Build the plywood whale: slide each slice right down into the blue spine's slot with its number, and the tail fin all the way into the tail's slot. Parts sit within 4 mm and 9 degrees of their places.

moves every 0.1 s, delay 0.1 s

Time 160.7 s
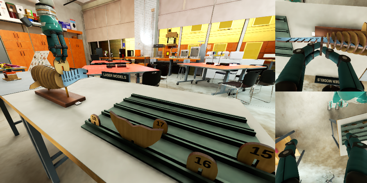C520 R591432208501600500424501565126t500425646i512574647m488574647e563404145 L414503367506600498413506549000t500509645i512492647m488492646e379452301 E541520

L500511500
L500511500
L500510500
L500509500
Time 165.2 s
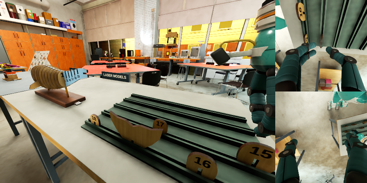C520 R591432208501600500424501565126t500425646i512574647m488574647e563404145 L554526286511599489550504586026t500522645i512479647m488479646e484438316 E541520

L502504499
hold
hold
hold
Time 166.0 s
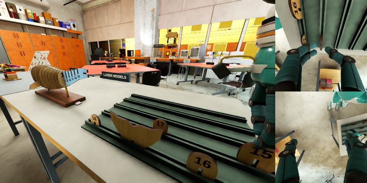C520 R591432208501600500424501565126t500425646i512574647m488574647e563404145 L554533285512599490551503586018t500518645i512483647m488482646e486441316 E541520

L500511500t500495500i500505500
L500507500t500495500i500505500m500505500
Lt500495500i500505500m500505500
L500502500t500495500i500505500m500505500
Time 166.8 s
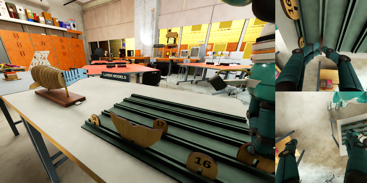C520 R591432208501600500424501565126t500425646i512574647m488574647e563404145 L554536285512599490552503586003t500511646i512491647m488491647e487443316 E541520

L500492500t500475486i500518491m500516491
L499483500t500474485i500519490m500518490
L497471502500498500500
L492461505500495500500t500476486
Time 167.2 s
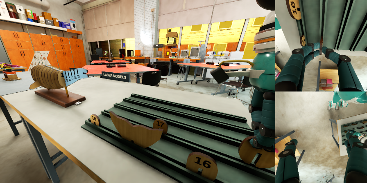C520 R591432208501600500424501565126t500425646i512574647m488574647e563404145 L554529285512599490551503586000t500508645i512491646m488491646e484439316 E541520

L478459513500492500500
L463462521499489500500
L452471528499486500500e444477511
L448479530499484500500
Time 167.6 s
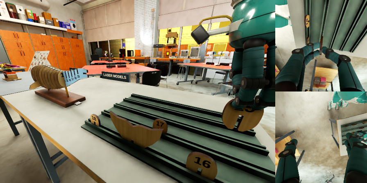C520 R591432208501600500424501565126t500425646i512574647m488574647e563404145 L540514294514599491536503593000t500508645i512491646m488491646e465428320 E541520

L446484531499483500500
L445487532500482501500
L446488531500481501500
L446487531499480501500
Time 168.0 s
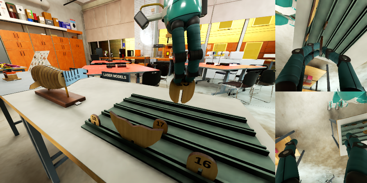C520 R591432208501600500424501565126t500425646i512574647m488574647e563404145 L516507307516599495510504599000t500508645i512491646m488491646e437426322 E541520

L445487531499479501500e433507491
L445487532499479500500e437511486
L446487531500479500500
L446488531499478501500
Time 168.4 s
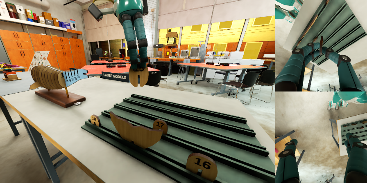C520 R591433208501600500424501565126t500425646i512574647m488574647e563404145 L493502321518598498479505598000t500508645i512491646m488491646e409432317 E541520

L446486532500478501500
L446486532500478501500
L446486532500479501500
L446486533499480500500
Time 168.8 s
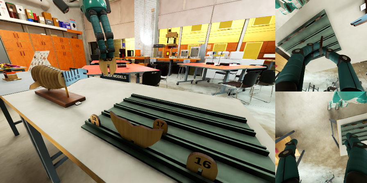C520 R591432208501600500424501565126t500425646i512574647m488574647e563404145 L469496334518598503449507586000t500508645i512491646m488491646e389444308 E541520

L446487533500480500500
L446487533500481501500e480522484
L446486532500482501500e486520488
L446486532500484501500
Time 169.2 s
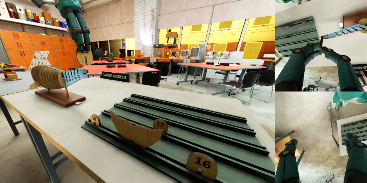C520 R591432208501600500424501565126t500425646i512574647m488574647e563404145 L446491348517598507427508568000t500508645i512491646m488491646e379454300 E541520

L446489533500485501500
L447494532500487501500
L455504527500491501500e496505495
L467513520500494501500e496506495
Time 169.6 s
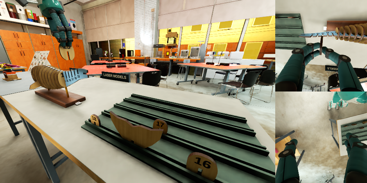C520 R591432208501600500424501565126t500425646i512574647m488574647e563404145 L424489361515598508416509553000t500508645i512491646m488491646e376456297 E541520

L482517512e498505498
L493515505
L499511501
L501506500501500500500
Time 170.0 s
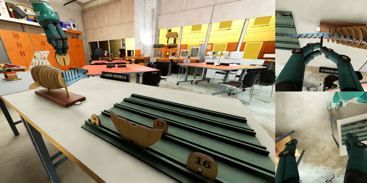C520 R591432208501600500424501565126t500425646i512574647m488574647e563404145 L419495364514599509414508551000t500508645i512491646m488491646e375458296 E541520

L501504500
L500503500
L500502500
hold
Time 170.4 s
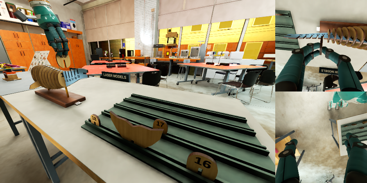C520 R591432208501600500424501565126t500425646i512574647m488574647e563404145 L419496364515598510414508551000t500508645i512491646m488491646e375458295 E541520

hold
hold
L499503500
L498506500501500500500
L498507501
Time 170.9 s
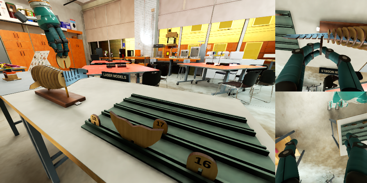C520 R591432208501600500424501565126t500425646i512574647m488574647e563404145 L419498364514598510414507551000t500508645i512491646m488491646e374459295 E541520

L499507501501500500500m500519490
L500509500
L500512500
L500513500
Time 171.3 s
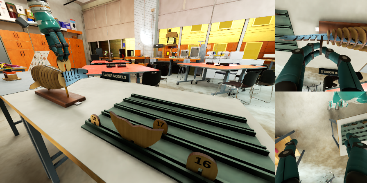C520 R591432208501600500424501565126t500425646i512574647m488574647e563404145 L418502364515598511414507551000t500508645i512491646m488491646e374459294 E541520

L500513500
L500512500
L500511500
L500511500e499504499
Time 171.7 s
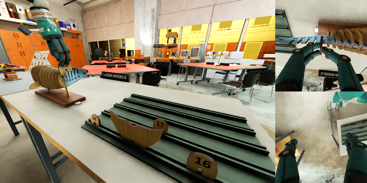C520 R591432208501600500424501565126t500425646i512574647m488574647e563404145 L418507364514598511414507551000t500508645i512491646m488491646e373460293 E541520

L500510500e499505499
L500508500
L500506500
L500504500
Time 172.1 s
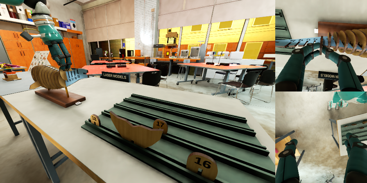C520 R591432208501600500424501565126t500425646i512574647m488574647e563404145 L419511364514598511414507551000t500508645i512491646m488491646e373461293 E541520

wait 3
L500500500t500488494i500510496m500510496
L500501500t500499500i500501500m500501500
Lt500501500i500499500m500499500
L500499500t500502500i500497500m500497500
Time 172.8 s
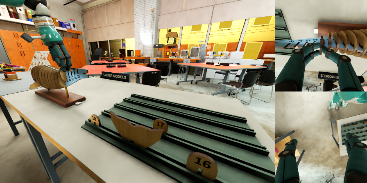C520 R591432208501600500424501565126t500425646i512574647m488574647e563404145 L418511364514598511414507551002t500510645i512491647m488490647e373461293 E541520

L500491500500501500500t500503499i500496499m500496499
L501482499500502500500t500508500i500492500m500492500
L506471496500504500500t500511500i500491500m500491500
L514465490500508500500e504497506
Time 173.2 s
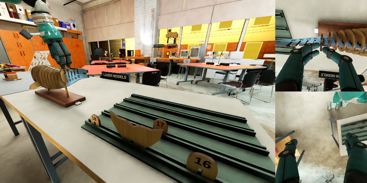C520 R591432208501600500424501565126t500425646i512574647m488574647e563404145 L419506364515598511415507553013t500515645i512485646m488485646e374459294 E541520

L529472479500512501500e504499506
L542485469500515501500i500498500e502498503
L548499463500517500500e503497504
L549511462500519500500e504497506
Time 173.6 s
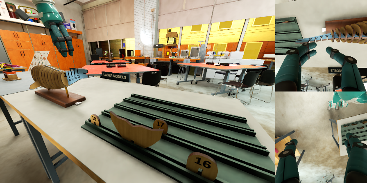C520 R591432208501600500424501565126t500425646i512574647m488574647e563404145 L433496354515598509427506568025t500522645i512480646m488480646e375459296 E541520

L550515462500521500500e507492509
L550517462500523500500e511487513
L550517463499523500500e515483517
L550515463500524499500
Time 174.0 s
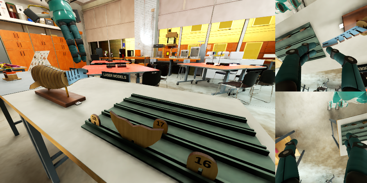C520 R591432208501600500424501565126t500425646i512574647m488574647e563404145 L454502337516599504452504587026t500522645i512479646m488479646e380453301 E541520

L549516463500524499500
L549517462499524500500
L550517463500524500500
L550517463500524500500
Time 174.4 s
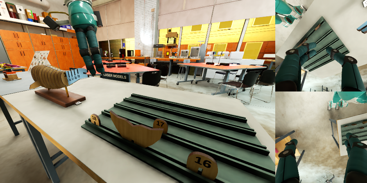C520 R591432208501600500424501565126t500425646i512574647m488574647e563404145 L475509321516599498485504599026t500522645i512479646m488479646e395440312 E541520

L550516463500524499500
L551517463500523499500e568474522
L551517463500521499500
L551516463500520500500
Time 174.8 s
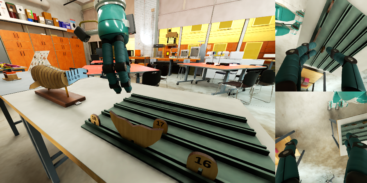C520 R591432208501600500424501565126t500425646i512574647m488574647e563404145 L496517304514599494520503598026t500522645i512479646m488479646e424430322 E541520

L551517463500518500500
L550517464500516499500e575499500
L543516468500513499500e564502495
L534513474500509499500e549506494
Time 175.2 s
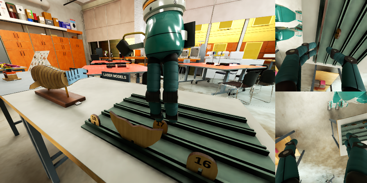C520 R591432208501600500424501565126t500425646i512574647m488574647e563404145 L517524289511599491544504590026t500522645i512479646m488479646e456429323 E541520

L523511483500506499500e533506495
L513510491e520505497
L506507497
L502503499
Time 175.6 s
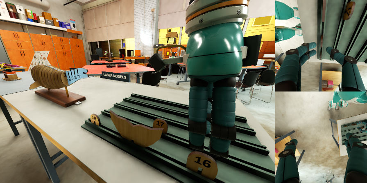C520 R591432208501600500424501565126t500425646i512574647m488574647e563404145 L526528282511599490550503586026t500522645i512479646m488479646e466431321 E541520

L500502500
hold
hold
hold
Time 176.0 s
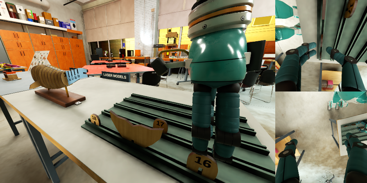C520 R591432208501600500424501565126t500425646i512574647m488574647e563404145 L526529282511599490550503586026t500522645i512479646m488479646e466431321 E541520

L500509500500501499500t500496500i500505500m500505500
L499517500
L499519500t500496500
L500516500t500496500i500505500m500505500
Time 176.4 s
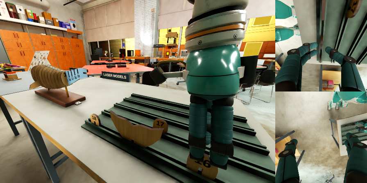C520 R591432208501600500424501565126t500425646i512574647m488574647e563404145 L526535282512599490551503586018t500519645i512483647m488484646e468434322 E541520

L500512500t500496500i500505500m500505500
L500507500t500496500i500505500m500505500
L500503500t500496500i500505500m500505500
Lt500496500i500505500m500505500
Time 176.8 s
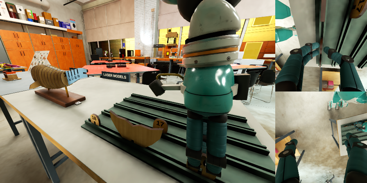C520 R591432208501600500424501565126t500425646i512574647m488574647e563404145 L526538282512599490551503586008t500514645i512489647m488489647e470436322 E541520

Lt500496500i500505500m500505500
Lt500496500i500505500m500505500
Lt500499500i500501500m500501500
L500498500t500491495i500507496m500507496
L500492500t500481490i500515492m500514492
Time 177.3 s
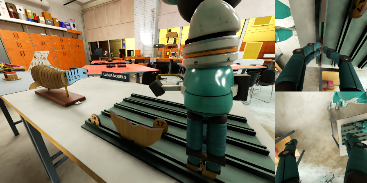C520 R591432208501600500424501565126t500425646i512574647m488574647e563404145 L526538282512599490551503586004t500512646i512492647m488492647e470436322 E541520

L500483500t500475485i500520489m500519489
L499469501500498500500t500477487
L496458503500494500500t500477487m500518491e478475494
L487450511500489500500
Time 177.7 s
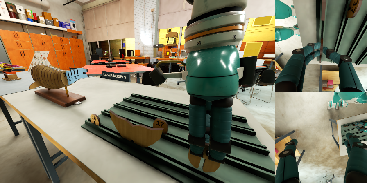C520 R591432208501600500424501565126t500425646i512574647m488574647e563404145 L526528282512599490549503587000t500510644i512493646m488493646e463429321 E541520

L476449519500486500500
L463458528499483500500
L455470534499480500500
L450480538499478501500e425505495
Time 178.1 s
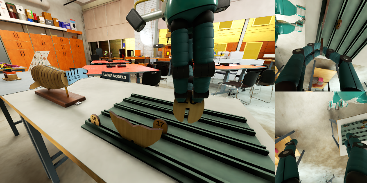C520 R591432208501600500424501565126t500425646i512574647m488574647e563404145 L514509292515599492528503596000t500510644i512493646m488493646e436424321 E541520

L448485539499477501500e427514491
L448487539499476500500e429523487
L448488540500475500500e433528483
L448488541500474501500
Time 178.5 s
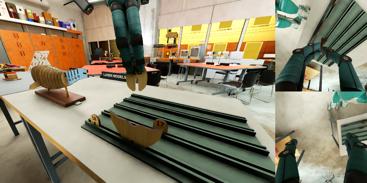C520 R591432208501600500424501565126t500425646i512574647m488574647e563404145 L492502308518598496494505600000t500510644i512493646m488493646e404433315 E541520

L448488542500473501500
L448488541500474501500
L448487541500474501500
L448487542499475501500e473529481
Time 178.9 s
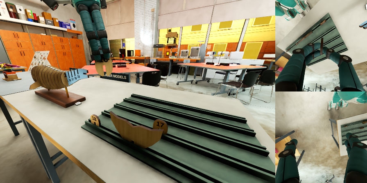C520 R591433208501600500424501565126t500425646i512574647m488574647e563404145 L469497326518598502457506590000t500510644i512493646m488493646e385447305 E541520

L448488542499476501500
L448488542500477501500
L447487542500478501500
L447489542500481501500e493509492
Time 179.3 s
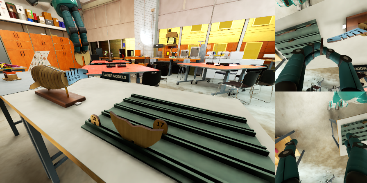C520 R591432208501600500424501565126t500425646i512574647m488574647e563404145 L447492343517598506429508570000t500510644i512493646m488493646e377456298 E541520

L449494541501483502500e496505495
L457504535501487502500e498505498
L467513527500492501500e498504498
L481517516500496501500e497502496
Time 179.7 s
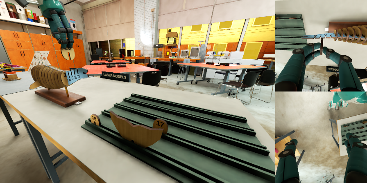C520 R591432208501600500424501565126t500425646i512574647m488574647e563404145 L427491358515598509416508553000t500510644i512493646m488493646e376458297 E541520

L492517507
L499511502
L501507500501500500500
L500504500
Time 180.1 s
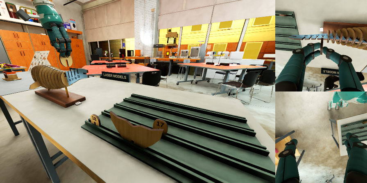C520 R591432208501600500424501565126t500425646i512574647m488574647e563404145 L424497361514599509414508551000t500510644i512493646m488493646e375459296 E541520

hold
L500501500
L500501500
hold
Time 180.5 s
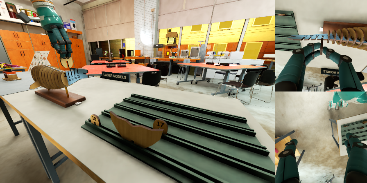C520 R591432208501600500424501565126t500425646i512574647m488574647e563404145 L424498361514598510414508551000t500510644i512493646m488493646e375459295 E541520

hold
hold
L500504499500500501500
L501508499501501502500
L501511499
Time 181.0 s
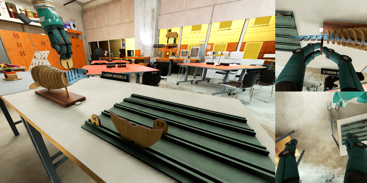C520 R591432208501600500424501565126t500425646i512574647m488574647e563404145 L424500361513599510415506552000t500510644i512493646m488493646e375459295 E541520

L500512500
L499512500
L500512500
L500512500
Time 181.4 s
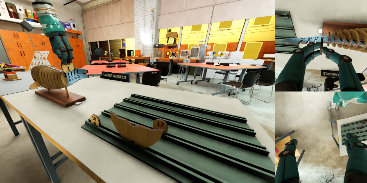C520 R591432208501600500424501565126t500425646i512574647m488574647e563404145 L424505361513599510415505552000t500510644i512493646m488493646e374459294 E541520

L500511500e499505499
L500510500
L500509500
L500507500
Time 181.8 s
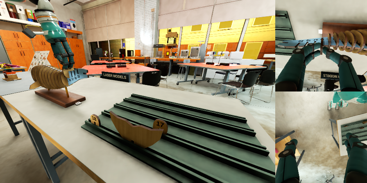C520 R591432208501600500424501565126t500425646i512574647m488574647e563404145 L424509361513599510415506552000t500510644i512493646m488493646e374460294 E541520

L500504500
hold
hold
L500501500t500483492i500515493m500514494
Lt500494498i500505498m500505498
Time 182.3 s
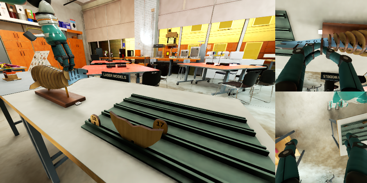C520 R591432208501600500424501565126t500425646i512574647m488574647e563404145 L424511361513599511415506552000t500510644i512493646m488493646e374460294 E541520

L500501500t500501500i500499500m500499500
L500499500t500502500i500498500m500498500
L500491500500501500500t500503500i500497500m500497500
L501482499500502500500t500504500i500496500m500496500
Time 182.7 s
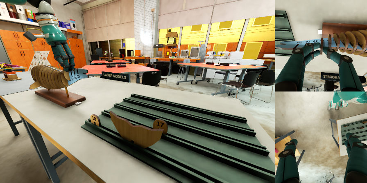C520 R591432208501600500424501565126t500425646i512574647m488574647e563404145 L424509361513599510415506552005t500513645i512490646m488490646e374460294 E541520

L506472496500506500500t500510500i500489500m500489500
L515467492500510500500t500508500e505495507
L531475483500515500500e507495510
L545490475500520500500e508491510
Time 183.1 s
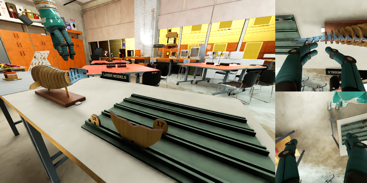C520 R591432208501600500424501566126t500425646i512574647m488574647e563404145 L431498357514599509423505564023t500521645i512481646m488481646e376458296 E541520

L551505471500523500500i500498500e510489512
L552516470500525500500m500499500e512489514
L552519470500527500500e515484516
L550522470500529500500e522478519
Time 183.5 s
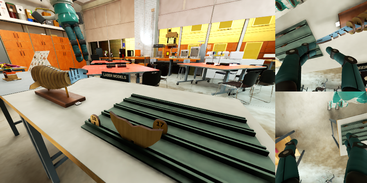C520 R591432208501600500424501565126t500425646i512574647m488574647e563404145 L453503344515599504451504587025t500522645i512479646m488479646e381452302 E541520

L550522471500530500500
L551521471500530499500
L552522471500529499500
L551522471499528499500
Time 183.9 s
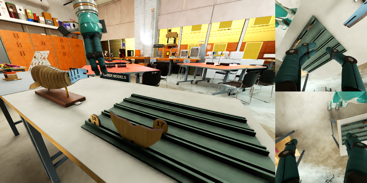C520 R591432208501600500424501565126t500425646i512574647m488574647e563404145 L475512331515599498493503600026t500522645i512479646m488479646e395441313 E541520

L551521471500528500500
L552521471500527500500
L552522471500524499500
L550521472500521499500e565493515
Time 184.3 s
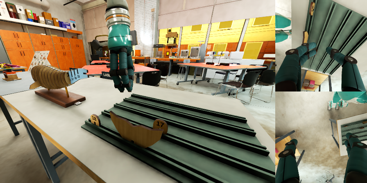C520 R591432208501600500424501565126t500425646i512574647m488574647e563404145 L494520320512599492529504596026t500522645i512479646m488479646e414434321 E541520

L544519475500517499500
L535517481500512499500
L522515487500506499500
L513511493500503499500
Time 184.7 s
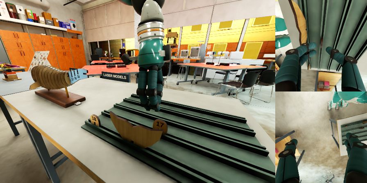C520 R591433208501600500424501565126t500425646i512574647m488574647e563404145 L512529309511599490550504587026t500522645i512479646m488479646e442434326 E541520

L506507497
L501504499
hold
hold
